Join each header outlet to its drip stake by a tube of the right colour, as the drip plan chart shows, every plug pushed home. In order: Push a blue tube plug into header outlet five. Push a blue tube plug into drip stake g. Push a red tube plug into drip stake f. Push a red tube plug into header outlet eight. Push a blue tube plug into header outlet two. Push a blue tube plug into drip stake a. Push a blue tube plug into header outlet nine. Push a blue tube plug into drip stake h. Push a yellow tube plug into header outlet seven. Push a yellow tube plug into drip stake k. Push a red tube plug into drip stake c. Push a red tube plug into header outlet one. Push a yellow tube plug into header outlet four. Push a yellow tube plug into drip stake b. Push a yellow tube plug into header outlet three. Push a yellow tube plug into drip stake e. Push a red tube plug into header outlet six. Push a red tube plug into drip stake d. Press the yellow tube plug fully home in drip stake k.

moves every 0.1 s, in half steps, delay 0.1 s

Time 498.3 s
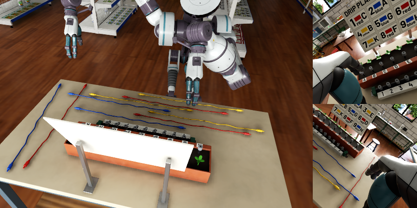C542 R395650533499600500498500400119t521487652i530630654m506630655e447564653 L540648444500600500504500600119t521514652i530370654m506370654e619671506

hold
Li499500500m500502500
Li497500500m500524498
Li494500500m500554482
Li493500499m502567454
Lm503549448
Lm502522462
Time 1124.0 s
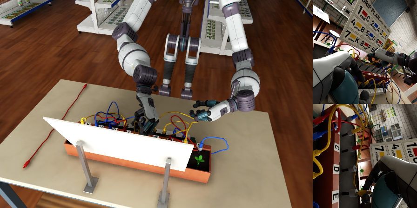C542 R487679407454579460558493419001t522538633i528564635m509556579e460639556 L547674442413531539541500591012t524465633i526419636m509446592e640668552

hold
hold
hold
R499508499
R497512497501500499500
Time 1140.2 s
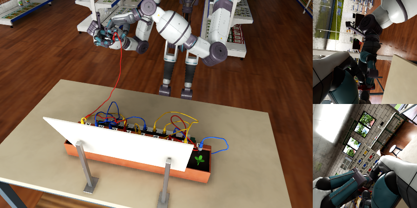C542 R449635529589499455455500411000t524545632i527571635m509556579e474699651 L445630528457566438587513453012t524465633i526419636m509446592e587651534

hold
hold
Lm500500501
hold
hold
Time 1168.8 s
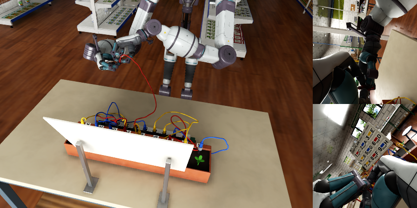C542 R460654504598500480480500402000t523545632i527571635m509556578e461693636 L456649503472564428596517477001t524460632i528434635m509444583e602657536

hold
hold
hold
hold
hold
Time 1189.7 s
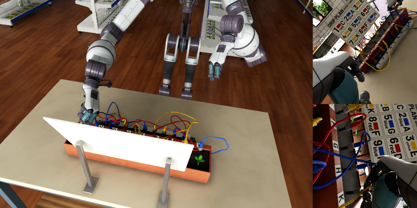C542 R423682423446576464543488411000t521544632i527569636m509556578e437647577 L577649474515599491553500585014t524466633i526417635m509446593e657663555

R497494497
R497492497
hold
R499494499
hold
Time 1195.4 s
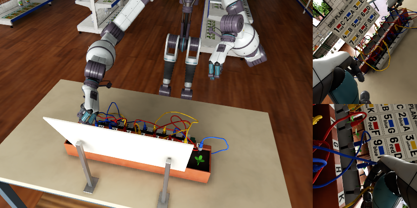C542 R422683422446576463543487411000t521543631i528569635m509555579e438647577 L577649474514599491553500585014t524466633i526417635m509446593e657663555

hold
hold
R496512496
R496516496
hold
R494518497
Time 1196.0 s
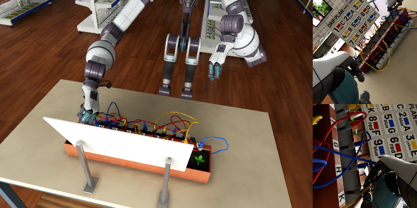C542 R422683422447576464543488411000t521543632i528569635m509555578e437647577 L577649474515599491553500585014t524466633i526417635m509446593e657663555

hold
hold
R496514496
hold
R496512496
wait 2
R494512497
R496510499
hold
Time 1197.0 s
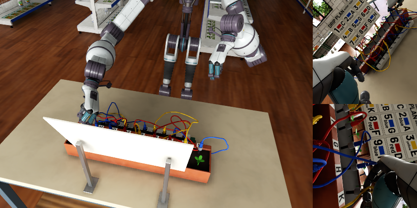C542 R422683422446576464543488411000t521543632i529569635m509555578e437647577 L577649474514598490553501585014t524466633i526417635m509446593e657662555

hold
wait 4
R499502499
hold
hold
hold
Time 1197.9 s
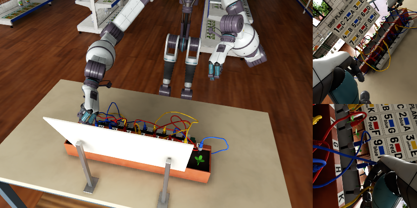C542 R422683422446576464543488411000t522543632i528569635m509555579e437647577 L577649474515598491553500585014t524466633i526417635m509446593e657663555

R500500500
hold
hold
hold
R500500500
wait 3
Rt504515493i502486492m500501500
Rt503511495i501491494m500500503
Rt502500500i498502498m500500507
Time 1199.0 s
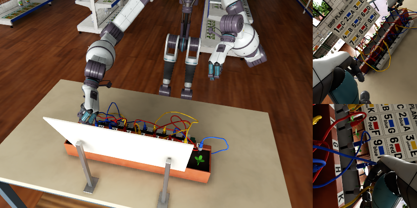C542 R422682422446576464543488411000t523543633i529569635m509555579e437647577 L577649474515598491553500585014t524466633i526417635m509446593e657662555

Rt501492500i496511499m500499512
Rt502490501i498514500m500499511
Rt501490501i497513501m500500510
Rt500496501i498505501m500501508
Rt500499500m499501507
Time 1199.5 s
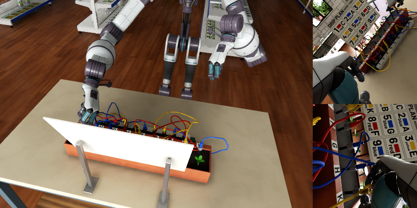C542 R422682423446576463543488411013t524534633i527583635m509554591e437647577 L577649474515598491553500585014t524466633i526417635m509446593e657662555

hold
Ri500499500
hold
R499508499m500502502
R499510499
R503502503m500502501
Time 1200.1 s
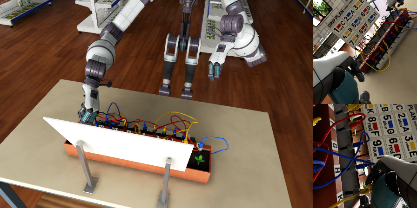C542 R423682423446576463543487411015t524533633i526583635m508554595e437647578 L577649474515598491553500585014t524466633i526417635m509446593e657663555

R512490508
R517474511m501501501
R520460514m501500500
R522448521501502499500m500499498
R522444529
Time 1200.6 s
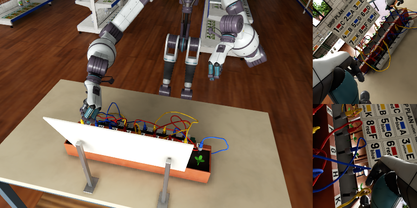C542 R426676425446576464543488411016t524533633i526583635m509555595e435648579 L577649473515599491553500585014t524466633i526417635m509446593e657663555

R515448545504502496500
R507452562505504491500m500500499
R502458579507506490500
R499462591508506488500
R497466596510506487500
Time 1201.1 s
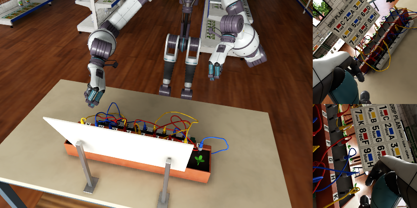C542 R429663439449579467540488409015t524533633i526583635m508555593e428648588 L577649474514599491553500585014t524466633i526417635m509446593e657663555

R495468598510508484500
R488472596511510483500
R483480597512510481500
R476486598514512480500
R473492598515512478500
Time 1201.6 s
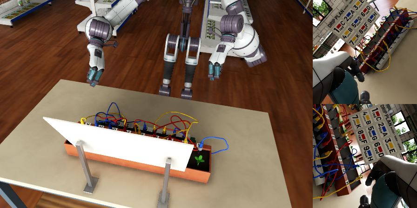C542 R427655465458588477532490406015t524533633i526583635m508555593e417648604 L577649474514599491553500585014t524466633i526417635m509446593e657663555

R470492598516512477500
R470492598516512477500
R471494594515512478500
R474496586515512478500
R479496566511510483500
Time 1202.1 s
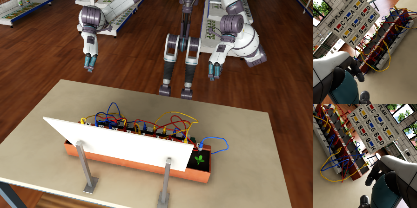C542 R421653491474596491520496402015t524533633i526583635m508555593e407645623 L577649474514599491553500585014t524466633i526417635m509446593e657663555

R486496544508506488500
R493500521
hold
R500502500
hold
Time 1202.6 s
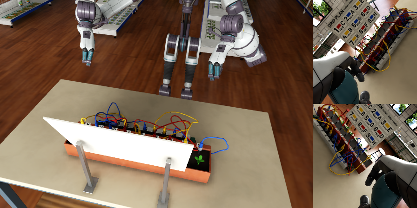C542 R418652502483598498515500401015t524533633i526583635m508555593e404643630 L577649474515599491553500585014t524466633i526417635m509446593e657663555

hold
hold
hold
R499502501
hold
hold
